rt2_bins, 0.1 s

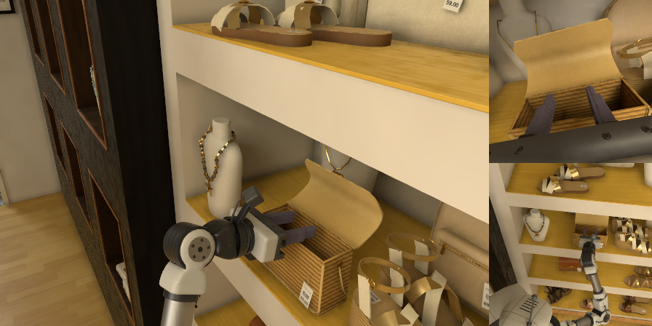R 758 309 134, 68 71 -18, 73 -69 0, 49. Camera 813 -326 555, -22 88 -42, 97 24 0

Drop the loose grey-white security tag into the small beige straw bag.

0 125 124 134 128 128 128 126
